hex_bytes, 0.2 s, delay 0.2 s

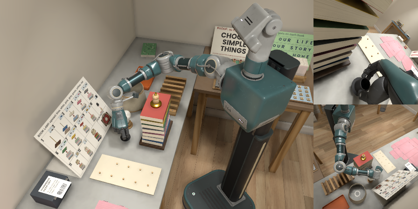R -180 997 830, 1 100 0, 24 0 -97, 30, tips 15 24 124, 24 68 125, 6 70 125, -10 41 57, -22 41 52. Base. Camera 1054, -1 69 72, 100 1 0

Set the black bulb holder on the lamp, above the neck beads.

7C194863081580F839D74800800800800800800800800800800800800800800800800800800
